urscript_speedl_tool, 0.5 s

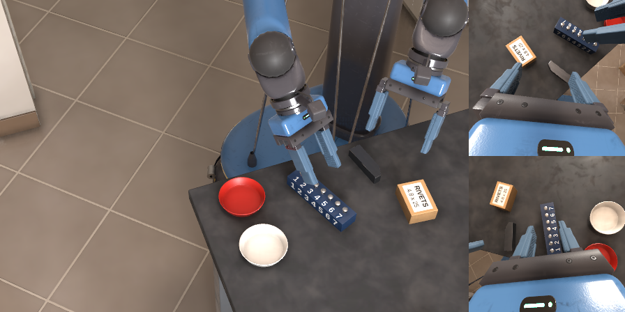R 138 1086 821, 39 80 -46, -76 0 -65, 46. L 280 1071 884, -27 84 -48, -86 1 51, 94. Camera 1171, -1 79 62, 100 1 0

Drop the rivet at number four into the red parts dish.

speedl(in_tool([0.005, 0.001, 0.020, 0.00, 0.00, 0.00]), a=5) # right
rq_move(195) # right
speedl(in_tool([0.000, 0.000, 0.000, 0.00, 0.00, 0.00]), a=5) # left
rq_move(0) # left
